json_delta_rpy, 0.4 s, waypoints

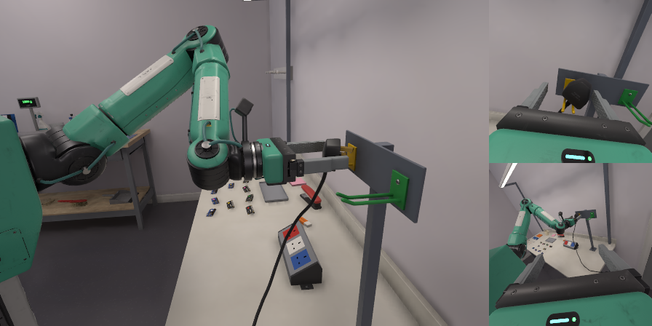R 504 -105 1390, -1 98 -20, 99 -2 -14, 110. L 549 521 1267, 67 74 0, 74 -67 -1, 88. Camera 748 100 1409, -66 68 -32, 73 68 -6

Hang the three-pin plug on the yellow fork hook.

{"right": {"position": {"x": -0.1, "y": 0.4, "z": 0.0}, "rotation": {"roll": 0.0, "pitch": -0.1, "yaw": 0.0}}, "left": {"position": {"x": -4.8, "y": -5.7, "z": 0.6}}}
